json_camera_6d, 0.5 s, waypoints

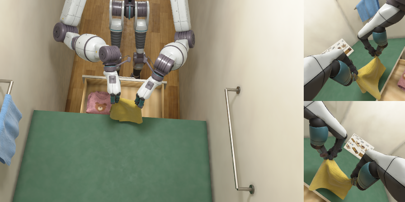R -193 -4 1515, -8 65 76, 12 76 -64, 0, tips 17 43 152, 27 59 153, 7 58 153. L -62 7 1524, -24 57 79, 45 -65 61, 0, tips 20 -54 151, 29 -68 155, 6 -63 152. Base. Camera 2385, 11 -45 -88
{"right": {"position": [-0.193, -0.004, 1.515], "rotation": [0.990, -0.040, 0.132, 0.115, 0.763, -0.636], "gripper": 0.000, "thumb": [0.017, 0.043, 0.152], "index": [0.027, 0.059, 0.153], "middle": [0.007, 0.058, 0.153]}, "left": {"position": [-0.062, 0.007, 1.524], "rotation": [-0.861, -0.499, 0.096, 0.447, -0.655, 0.609], "gripper": 0.000, "thumb": [0.020, -0.054, 0.151], "index": [0.029, -0.068, 0.155], "middle": [0.006, -0.063, 0.152]}, "base": [0.000, 0.000, 0.000]}

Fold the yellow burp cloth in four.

{"right": {"position": [-0.193, -0.018, 1.518], "rotation": [0.990, -0.039, 0.133, 0.116, 0.763, -0.636], "gripper": 0.000, "thumb": [0.024, 0.068, 0.143], "index": [0.028, 0.043, 0.146], "middle": [0.007, 0.053, 0.150]}, "left": {"position": [-0.056, -0.006, 1.528], "rotation": [-0.856, -0.506, 0.102, 0.457, -0.651, 0.606], "gripper": 0.000, "thumb": [0.024, -0.073, 0.143], "index": [0.029, -0.051, 0.148], "middle": [0.006, -0.060, 0.151]}, "base": [-0.001, 0.000, 0.000]}
